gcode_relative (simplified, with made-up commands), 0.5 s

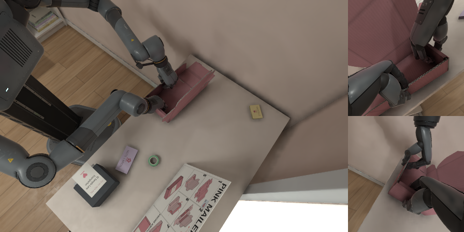R 545 91 23, -7 -8 -99, 56 82 -10, 4, tips 17 48 121, 25 67 123, 6 70 123, -15 72 120. L 569 223 35, -14 5 -99, -88 45 15, 0, tips 10 -28 123, 23 -41 121, 6 -43 123, -13 -48 121. Base. Camera 724 -257 878, -8 37 -92, 97 25 1

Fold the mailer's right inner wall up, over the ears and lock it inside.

T1 G91 G1 X1.4 Y2.0 Z0.2 A0.0 B0.0 C0.0 S7.2
T1 M100 (thumb) -5.3 -26.6 14.4
T1 M100 (index) 1.0 18.8 6.0
T1 M100 (middle) 0.0 8.9 2.5
T1 M100 (ring) 0.1 5.8 0.9
T2 G91 G1 X0.0 Y0.0 Z0.0 A0.0 B0.0 C0.0 S0.6
T2 M100 (thumb) -0.3 0.9 0.9
T2 M100 (index) 0.0 1.2 -0.9
T2 M100 (middle) 0.0 1.1 -0.6
